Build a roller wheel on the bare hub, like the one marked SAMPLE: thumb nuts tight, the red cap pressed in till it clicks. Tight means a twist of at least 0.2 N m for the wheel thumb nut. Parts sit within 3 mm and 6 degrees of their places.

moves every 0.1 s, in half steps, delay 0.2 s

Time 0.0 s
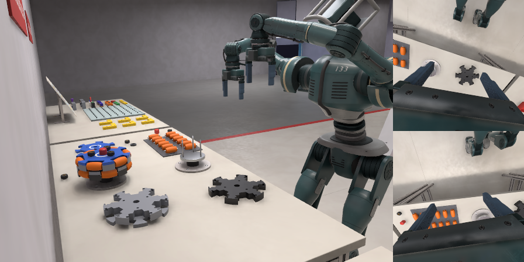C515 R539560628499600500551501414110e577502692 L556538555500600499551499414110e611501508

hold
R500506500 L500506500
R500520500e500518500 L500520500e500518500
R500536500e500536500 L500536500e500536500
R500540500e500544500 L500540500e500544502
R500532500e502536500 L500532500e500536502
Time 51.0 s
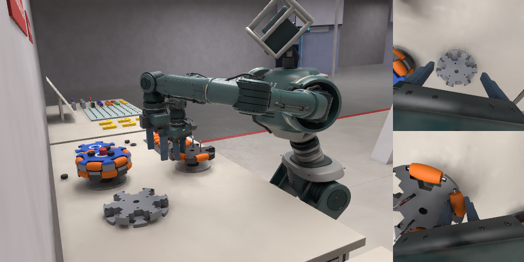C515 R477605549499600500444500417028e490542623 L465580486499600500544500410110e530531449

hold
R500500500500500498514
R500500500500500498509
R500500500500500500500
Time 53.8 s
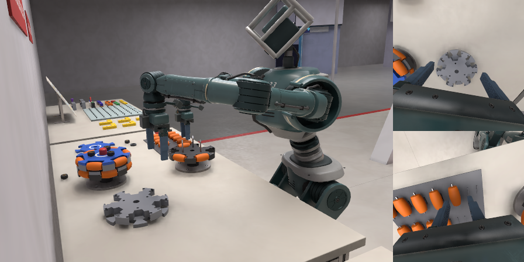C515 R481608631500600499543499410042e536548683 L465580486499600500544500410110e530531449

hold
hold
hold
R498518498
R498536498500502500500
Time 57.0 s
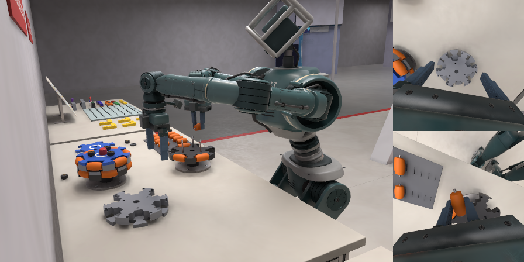C515 R498587594500600501587501451028e515539668 L465580486499600499544500410110e530531449

R542504404498458498500
R539532411500462500500
R530562435500472500500
R520578460498482500500
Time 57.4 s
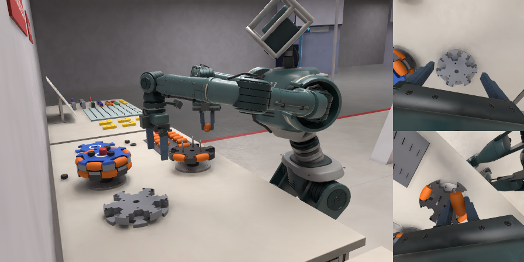C515 R507585573500600501598500481028e501534650 L465580486499600500544500410110e530531449

R510566484
R503542495e495518497
R500518498e499502496
hold
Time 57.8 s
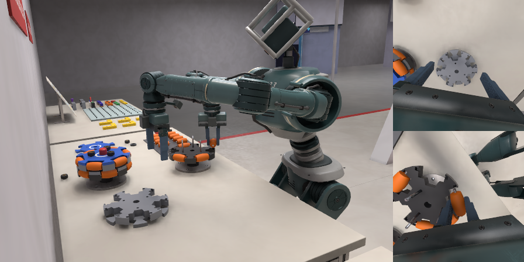C515 R511599566500600500600501492028e495540639 L465580486499600500544500410110e530531449

hold
hold
R500500502
hold
hold
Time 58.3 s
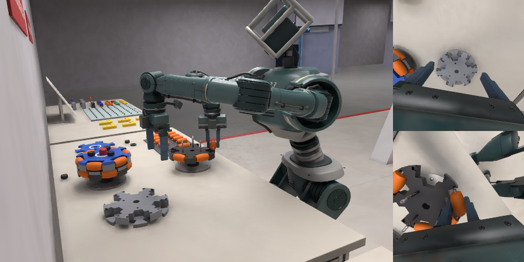C515 R510600565499600500600501492028e494541638 L465580486499600500544500410110e530531449

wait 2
R498508500
R496518501
R496524501
R498524498
R500520498
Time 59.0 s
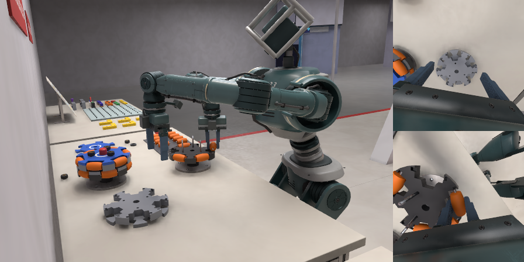C515 R510602566499600500600501492028e494542639 L465580486499600500544500410110e530531449

R500514500
R500508500
hold
hold
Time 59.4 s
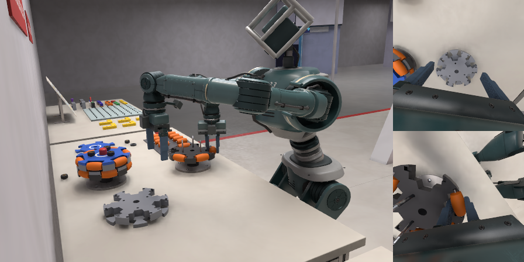C515 R510606565499600501600501492028e494544638 L465580486499600500544500410110e530531449

R500500500500500500515
R500500500500500500509
hold
hold
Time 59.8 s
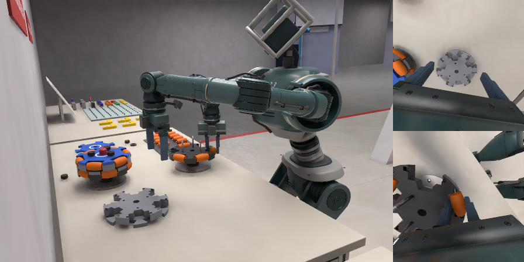C515 R510606565499600500600501492033e494544638 L465580486499600500544500410110e530531449

R500498500
R500484500
R500464500500500500505
R496436503500504500500
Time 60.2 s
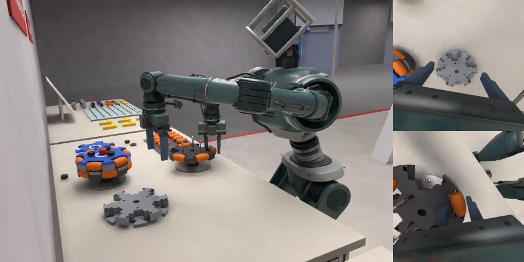C515 R510606565499600500600501492037e494544638 L465580486499600500544500410110e530531449

R489418510502510500500
R476412528500520500500
R461418547500528500500
R443442566500534500500e541474570
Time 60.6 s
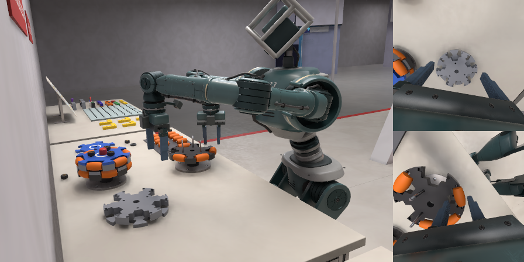C515 R509594566499600501599501489042e495538640 L465580486499600500544500410110e530531449

R433470577500536500500e546492574
R428494584500538500500
R426512584500540500500
R428524584502542500500
